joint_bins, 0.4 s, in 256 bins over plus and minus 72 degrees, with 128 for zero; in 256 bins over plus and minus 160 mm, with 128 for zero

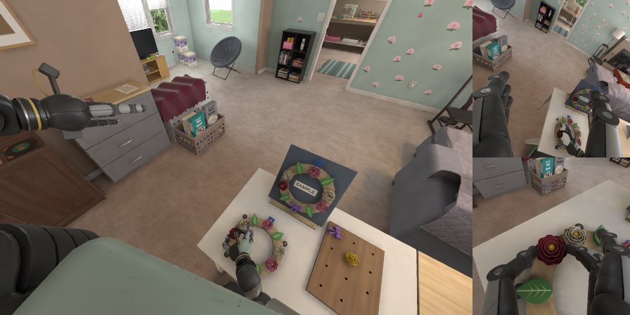R joints 7 16 -84 90 38 -32 102, 370 121 60, 67 45 -60, 62 -78 11, 41, tips 0 -30 144, 23 78 145, 0 29 146, -23 77 145. L joints 107 130 -71 141 -52 15 -146, 396 448 616, 88 -21 -43, -6 -94 34, 126, tips 0 76 145, 23 -74 147, 0 -74 147, -23 -74 147. Torso joints 911. Base. Camera 126 29 861, 64 23 -73, 34 -94 0

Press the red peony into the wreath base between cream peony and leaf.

128 128 128 127 128 128 128 54 128 128 128 128 128 128 128 128 128 128 128 128 128 128 128 128 128 128 128 255 128 128 128 128 128 128 128 128 128 128 128 128 128 128 128 128
